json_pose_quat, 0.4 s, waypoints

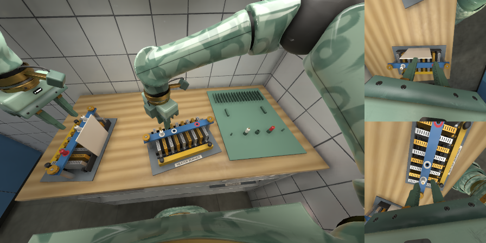R 420 34 164, 1 0 -100, -76 -65 -1, 27. L 405 310 238, 0 -1 -100, -94 33 0, 38. Base. Camera 152 -6 516, 61 -6 -79, -10 -100 0
{"right": {"position": [0.420, 0.034, 0.164], "rotation": [0.002, -0.909, 0.416, -0.005], "gripper": 0.027}, "left": {"position": [0.405, 0.310, 0.238], "rotation": [0.004, 0.580, -0.815, 0.005], "gripper": 0.038}, "base": [0.000, 0.000, 0.000]}

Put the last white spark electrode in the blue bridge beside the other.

{"right": {"position": [0.427, -0.131, 0.150], "rotation": [0.003, -0.931, 0.364, -0.004]}, "left": {"position": [0.406, 0.310, 0.238], "rotation": [0.003, 0.580, -0.815, 0.004]}}
